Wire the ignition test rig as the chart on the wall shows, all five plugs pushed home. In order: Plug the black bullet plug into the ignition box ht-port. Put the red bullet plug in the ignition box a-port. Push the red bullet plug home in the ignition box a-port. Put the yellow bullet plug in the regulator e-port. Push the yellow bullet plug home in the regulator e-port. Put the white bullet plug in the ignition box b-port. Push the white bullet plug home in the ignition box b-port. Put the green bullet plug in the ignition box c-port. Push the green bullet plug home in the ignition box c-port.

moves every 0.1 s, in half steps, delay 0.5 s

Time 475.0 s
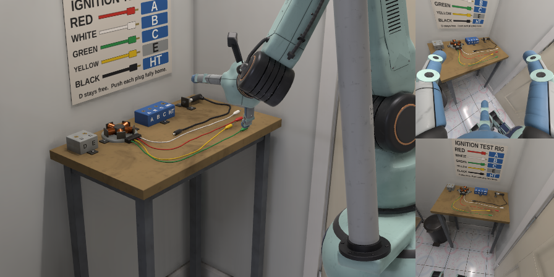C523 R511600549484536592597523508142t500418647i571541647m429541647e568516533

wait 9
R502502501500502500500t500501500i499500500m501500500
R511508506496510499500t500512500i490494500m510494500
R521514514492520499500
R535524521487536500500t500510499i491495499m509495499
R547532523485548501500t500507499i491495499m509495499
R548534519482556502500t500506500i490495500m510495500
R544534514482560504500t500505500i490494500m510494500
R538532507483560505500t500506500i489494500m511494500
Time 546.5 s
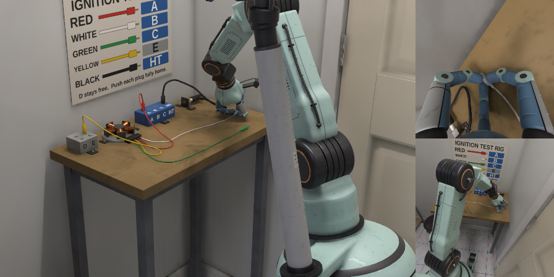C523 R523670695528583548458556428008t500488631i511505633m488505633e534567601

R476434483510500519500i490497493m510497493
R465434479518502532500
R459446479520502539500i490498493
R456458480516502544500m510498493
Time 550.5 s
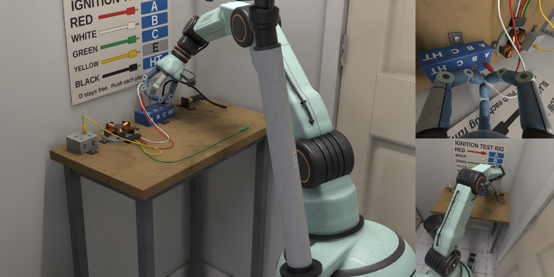C523 R454653680441577475429436471008t500489631i511506632m488506632e527582620

Rt500499501
R500504500501500496500
R502504501505500493500
R506504502505500491500
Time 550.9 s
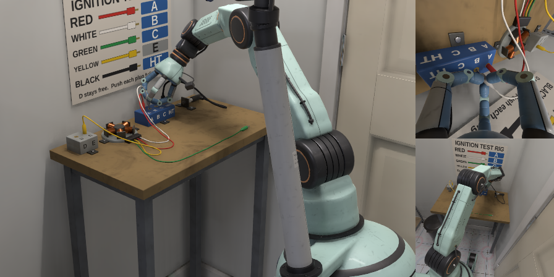C523 R453655680441577475429436471008t500489631i511506632m488506632e526583621

R506506500503500491500t500500501
R504508501503500491500t500504497i492495495m508496495
R504510501503500491500
R502510501
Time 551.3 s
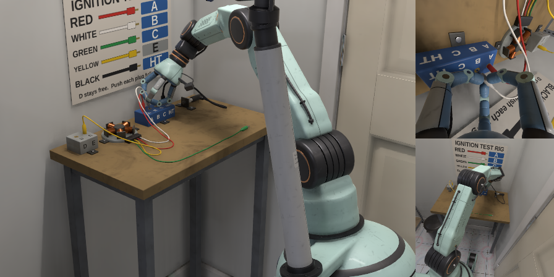C523 R453656681442578476428437470008t500489631i511507632m488506632e526583620

hold
R500504500501500498500
hold
hold
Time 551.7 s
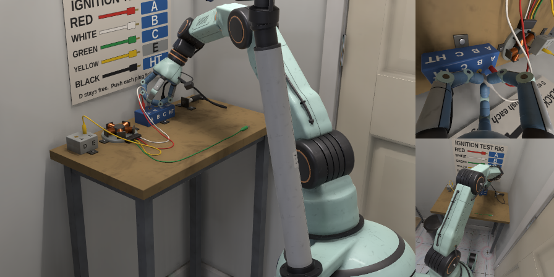C523 R454656681446582478425442469008t500490631i510507632m488507632e525583620

R500500500
hold
hold
hold
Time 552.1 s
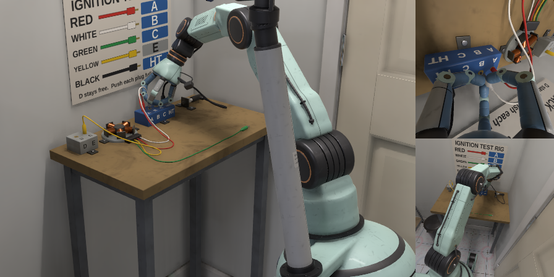C523 R454657681449583479423444468006t500492629i511506632m488505632e525583619

hold
R499508502
R499512502501500498500
R499512502
Rt500500501i492497494
hold
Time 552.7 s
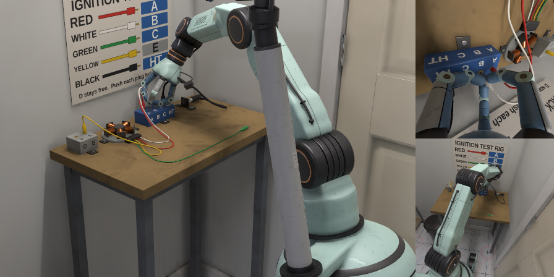C523 R454657681449583479423445468006t500492629i511505632m488505632e525583619

hold
hold
R500506500i495498498m504498498
R500504500t500500499i499500500m501500500
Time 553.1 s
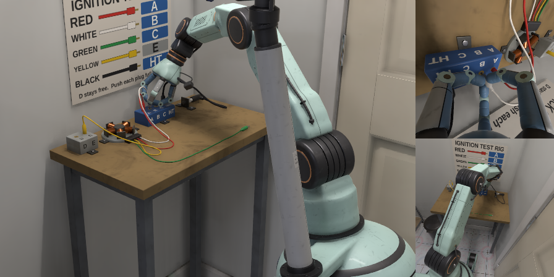C523 R454658681449584479423445468006t500492628i511506632m488505632e525583620

R500502500501500498500t500498500i502501500m498501500
R498502499502500494500t500496500i503502500m497502500
R496496499505500487500
R496488499510500478500i502501500
R496482499512500472500t500498500
R498482499511500470500t500497502
R498486499509500476500t500496503i500501501m500501501
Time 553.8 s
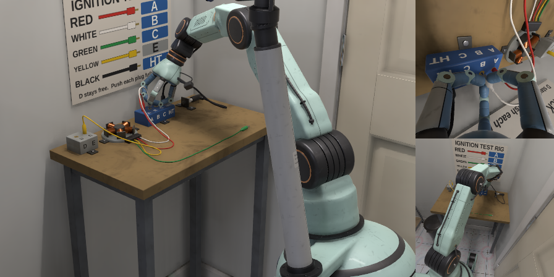C523 R454658681450584479422446468007t500492628i512506632m488506632e525583619

R498490499508500484500
R500496500505500491500t500498502
R500500500501500496500
R500500500t500499501
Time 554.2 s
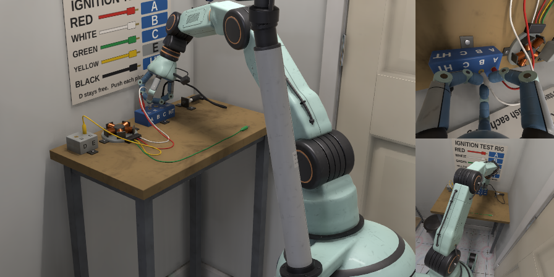C523 R454656681463592485415460465014t500488629i514508632m485507632e522583618

hold
R500500500
hold
hold
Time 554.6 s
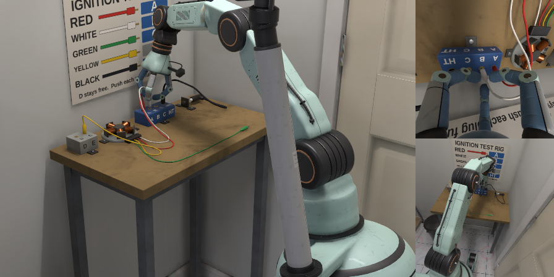C523 R454654681476596490411474463017t500484632i514509633m485508633e519584617

Rt500505500i495497500m505498500
hold
Rt500505500m505497500
Rt500505500i495497500m505497500
Rt500505500i495497500m504497500
Rt500505500i498498500m502499500
Rt500502498i497498497m503498497
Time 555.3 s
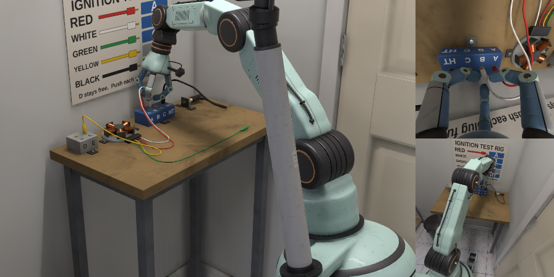C523 R454654681476597490411474463016t500484633i514508633m486508633e519584617

Rt500505496i493496494m507496495
Rt500507494i490494492m510494492
Rt500508495i489494493m511494493
Rt500506496i492495495m508495495
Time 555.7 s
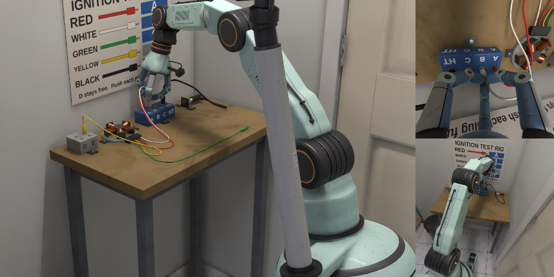C523 R454653681476597490411474463004t500490633i509505634m491505634e519584617

R500504500
Rt500505496i493496495m507496495
R500506500t500506496i492495494m508496494
R500510500i491495494m509495494
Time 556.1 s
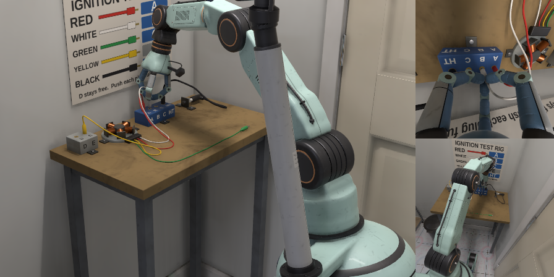C523 R454653681476597490411474463004t500491634i509505634m491505634e519584617

R500514500t500505497i493496496m507496496
R497518501
R497524501
R500528500
R498530499
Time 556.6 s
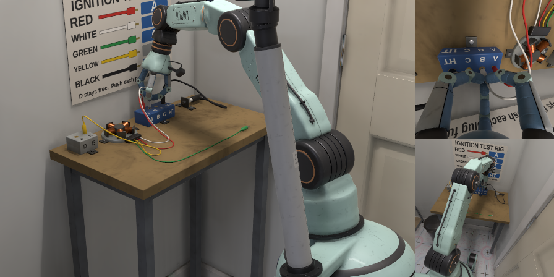C523 R454654681476597490411474463004t500491633i509505634m491505634e519584617

R498530499
hold
R497528501
hold
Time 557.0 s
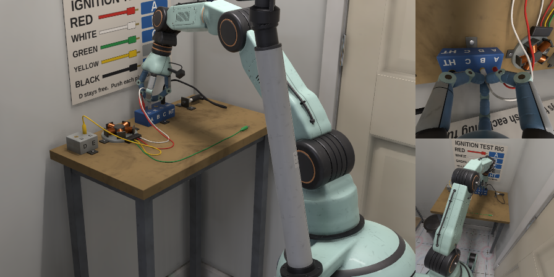C523 R454655681475596491411474463004t500491633i509505633m491505633e519584617

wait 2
R497516501t500503498i494496497m506496497
R500506500500500500500t500497500i500499499m500499499
R500504500t500490500i507503500m493503500
R500502500t500488500i509505500m491505500
R499498502i509505500m491505500
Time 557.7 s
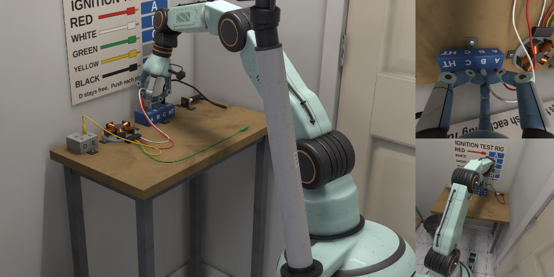C523 R454655681475596491411473463004t500492632i509506633m491506633e519584617

R500492500i505503500m495503500
R500482500i502501500
R504468501
R517456506
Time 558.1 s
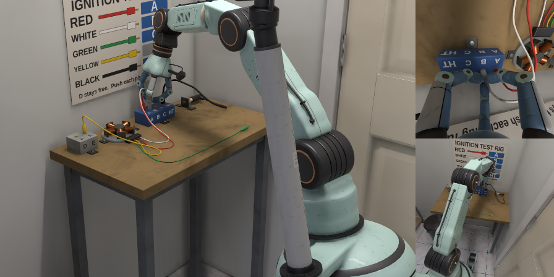C523 R454656681475596491411473463016t500483633i514508632m486508632e519584616

R533448510501500503500
R551444506509498516500
R563446497517496530500
R566458483524494539500
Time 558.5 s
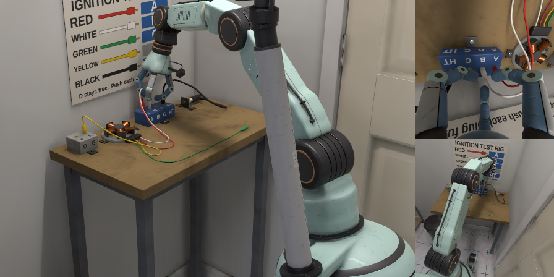C523 R455652681475596491411473463026t500479633i518510632m481510632e520583616

R561476473532494541500
R564484466543496533500
R567488463551498517500
R565496462553500494500
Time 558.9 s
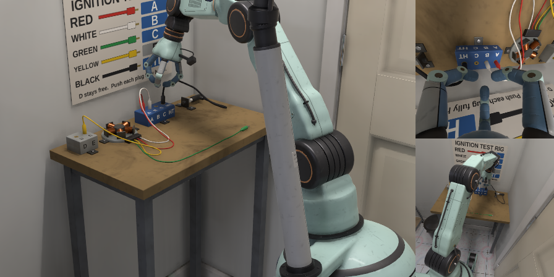C523 R465640682464593497415466459026t500479633i518510632m481511632e529573609

R559502462551504478500
R553504466543504469500
R547506470536504466500
R536506477526504469500
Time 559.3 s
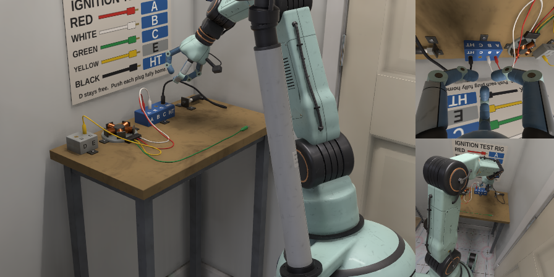C523 R476635677443580518426460447026t500479633i518510632m481511632e540561592

R530506481519504471500
R527506484513504471500
R529508485511504470500
R537512481510506461500
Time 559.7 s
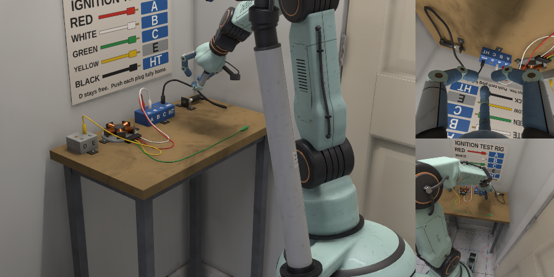C523 R491635670459576550421497439026t500479633i518510632m481511632e552555566

R545514476509506452500
R552518474500504447500
R555524471491504443500
R557532472479504446500
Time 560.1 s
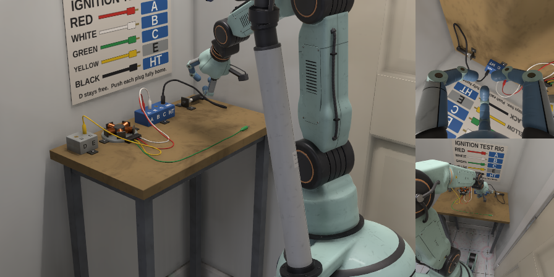C523 R498637666477577560421521442026t500479633i518510632m481511632e557554562

R556542474472504449500
R547556483473504463500
R535564491479502475500
R520556499488502487500
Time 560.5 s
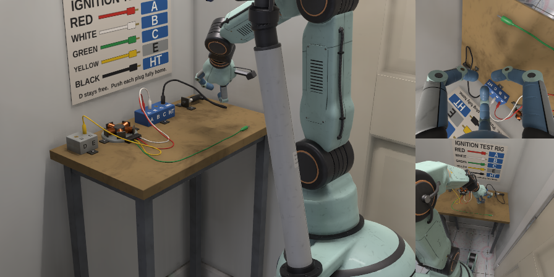C523 R509641660508579561433549444026t500479633i518510632m481511632e558554565

R508540501
R504520501
R502508501
hold
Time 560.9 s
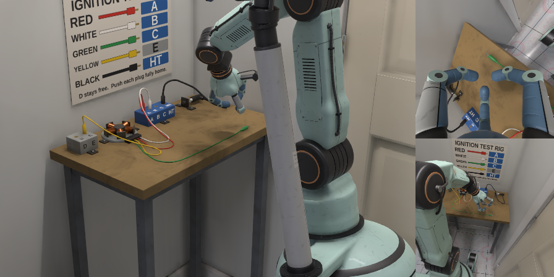C523 R520651656531583547447556437026t500479633i518510632m481511632e553555571

hold
hold
R504506506
R510516512
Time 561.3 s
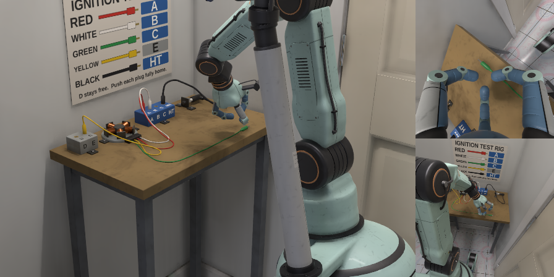C523 R522658656534583544448556435026t500479633i518510632m481511632e548556575

R518526521501498498500
R521532525
R518536519
R510534512
R504526506
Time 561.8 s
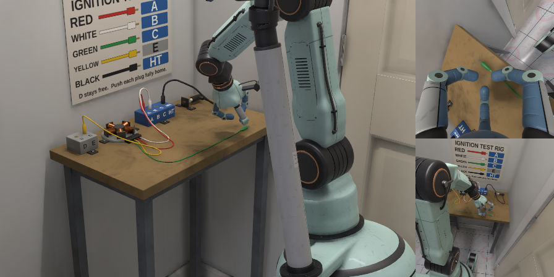C523 R523659656534583544448556435026t500479633i518510632m481511632e547557576

R501518503
R500510500
hold
Rm500501501
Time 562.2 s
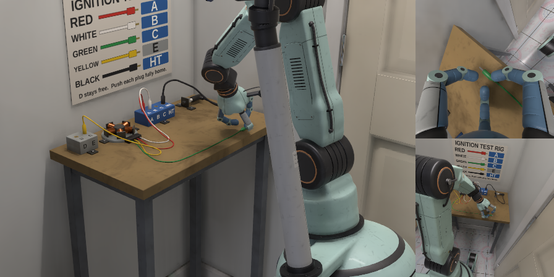C523 R526666661535583544449556435026t500479633i518510632m481511632e544558580

Ri500502501
Rm500502501
hold
Rm500502501
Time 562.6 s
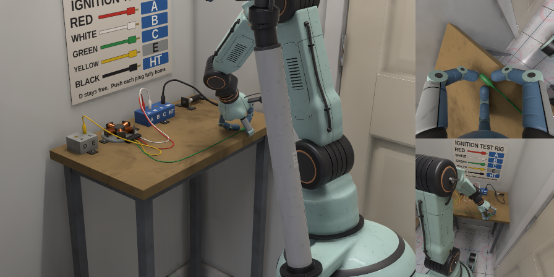C523 R527670661534583544449556435026t500479633i518509632m482509632e542558582

Rm500503501
R502504501t500505500i496500501m504500501
R502506501i496499501m504499501
R502508501t500505500
Rt500504500i495499500m505499500
Rt500504500i495499500m505499500
Rt500504500i495499500m505499500
Rt500504500i495499500m505499500
R502506501t500499500i495499500m503500500
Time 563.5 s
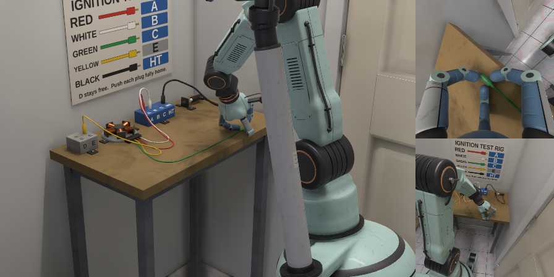C523 R527670661534583544449556435019t500483633i516508632m484508633e542558582

Ri495499500m500501500
Rt500501499i498500498m503500498
Rt500504498i496500497m506499497
hold
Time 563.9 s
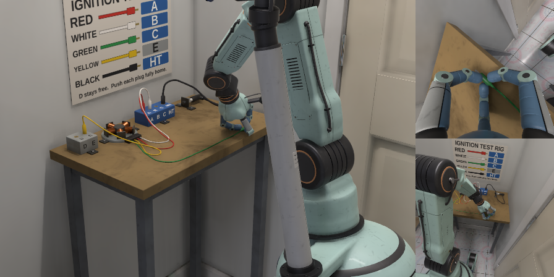C523 R527670661534583544449556434011t500487633i513506632m487506633e542559582

Rm506499497
R502504501t500503499i494499496m507498496
R501492498t500504498i492498494m509497494
R499478496i491497494m510497494
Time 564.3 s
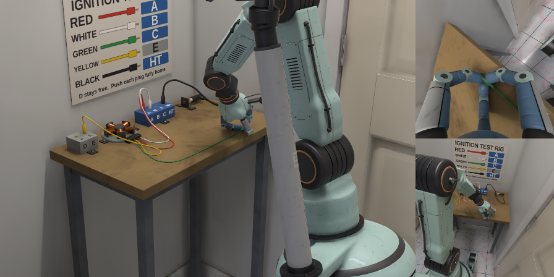C523 R527670661534583544449556435009t500487632i511504633m488505633e542559582

R494460494t500502499
R489446494503500503500t500501500m510496493
R476436502512500515500
R463434508520502526500
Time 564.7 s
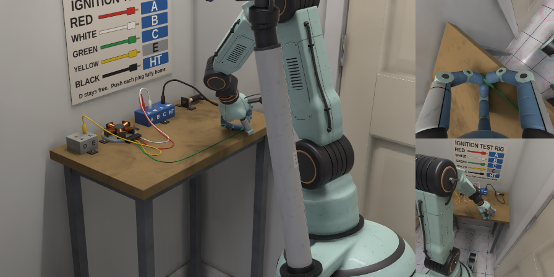C523 R527670661534583544449556435008t500489631i511505632m488505633e543558582

R455444511523502536500t500501501i490498493
R452458515522500540500
R453464519517500542500m510497493
R453470519510502544500i489499493
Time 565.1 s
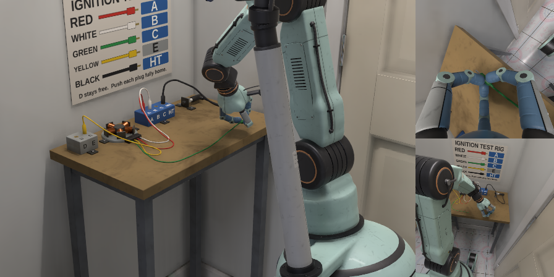C523 R525660660532583546448556436006t500491630i511504632m489505633e548556575

R455474518503500544500
R460478515497498544500
R465482515493498538500t500500501
R469486514491498531500
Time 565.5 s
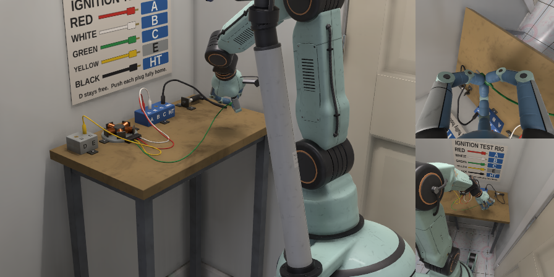C523 R514649664510580559433549445006t500491631i511504632m489505633e554555567

R472490513490500526500i489499493
R475492510489500524500
R472492511487498525500
R468492512484498526500t500499501
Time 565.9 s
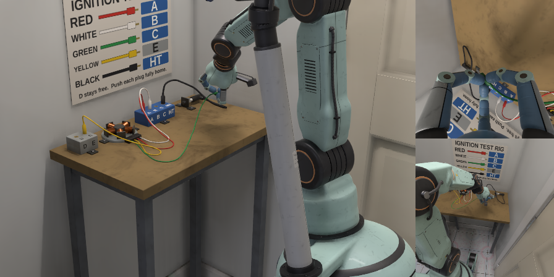C523 R505644667487579560421529446006t500491631i511504632m488505633e555555565

R460492517476500530500
R457492518469498531500m511497492
R454494522466498530500
R452496521463498527500
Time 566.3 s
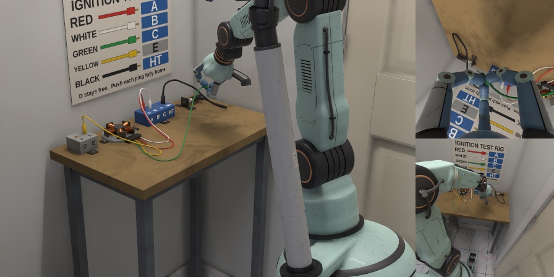C523 R498641670471579555417508445006t500491631i511504632m488505633e552555566

R454502522458498521500i488500492
R453504523455500518500
R451508523455500513500
R452512521455500507500
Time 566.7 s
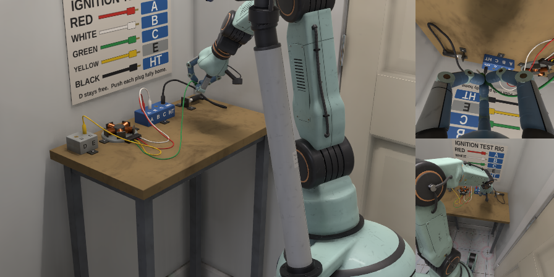C523 R488639674452579538419476446007t500490631i511504632m488505633e546557577

R449518524454498504500t500499501
R444524524457498501500
R447532523470500500500
R453534519487500502500
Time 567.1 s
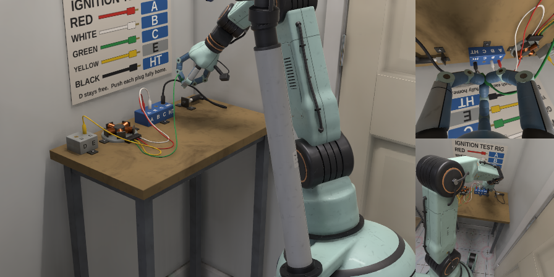C523 R477639678440579512425449458007t500490631i511504632m488505633e540562594

R465528513495500502500t500500501
R478520509
R490510505
R497504501
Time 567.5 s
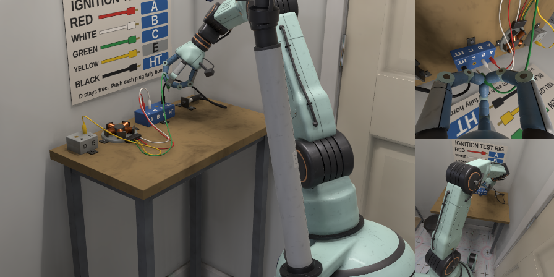C523 R465644682439578486425438477007t500490631i511505632m488505633e532575614

Rm512497492
hold
hold
R500508500
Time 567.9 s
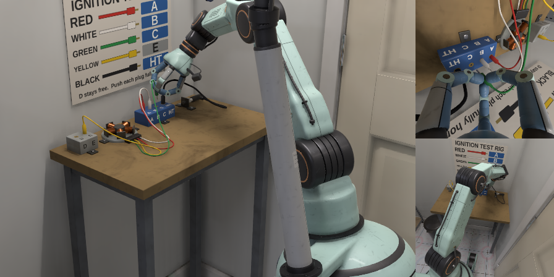C523 R459649685439577482426436480008t500489632i511505632m488505633e530579618

R501518503
R501522503
R501520503
R499514502
R495508502
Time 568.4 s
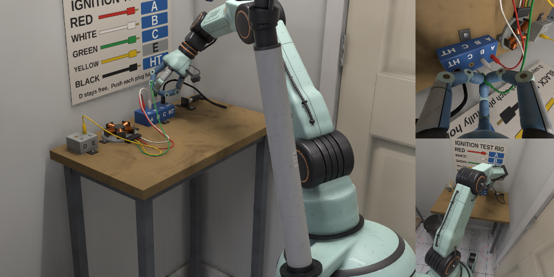C523 R459650685438577483426436480008t500489632i511505632m488505633e529580618

R492506504i489500493
R492506504
R497506501
R500506500m512497491
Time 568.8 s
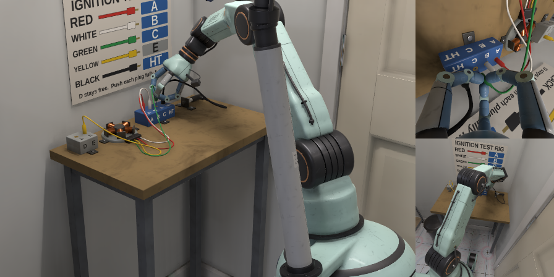C523 R459654685438577483426436480008t500489632i511505632m488505633e529581620

R500506500501500496500
R502504501503500492500
R504504501503500491500
R504504499503500491500i489497493
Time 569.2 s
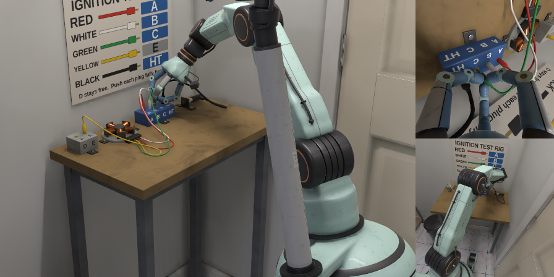C523 R458655686438577483426436480008t500490632i511505632m488505633e528582620

R503508499503500492500
R502510501501500492500t500504496i492495494m509495494
R504512501501500492500
R502514501t500503497
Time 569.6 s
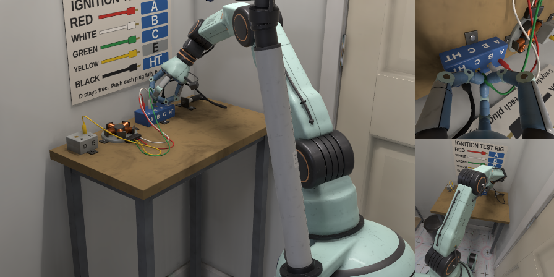C523 R458656686440579484424438479008t500490632i511506632m489506633e528582620

R500510500501500496500t500501500m509496495
hold
Rt500500501
Ri491497495
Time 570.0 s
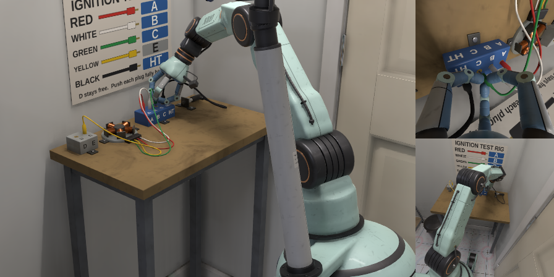C523 R458657686446583485420444477007t500491631i511506632m489506632e527582620

Rm510497494
hold
hold
R500506500i495498497m505498497
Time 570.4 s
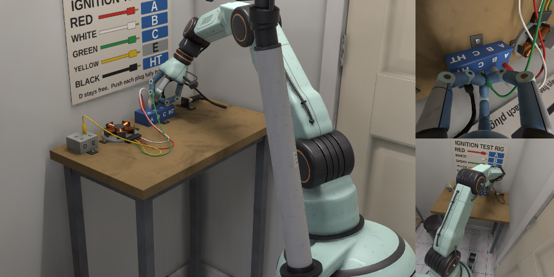C523 R459657686447584486419446477006t500492629i511506632m489505632e527582619

R500504500i499500500m500499500
R500502500501500498500t500498500i502501500m498501500
R500500500501500496500t500495500i504502500m496502500
R498494499503500486500
R496488499506500477500
R496486501508500471500t500497501i500501500m500501500
R498484499507500469500t500497501m500501500
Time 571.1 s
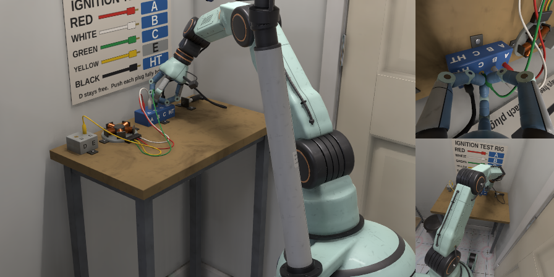C523 R459657686448584486419446477007t500492630i511506632m488505632e527582619

R497488501507502475500t500497502
R497492501507502481500i500500501
Rm500501500
R500498500t500499501
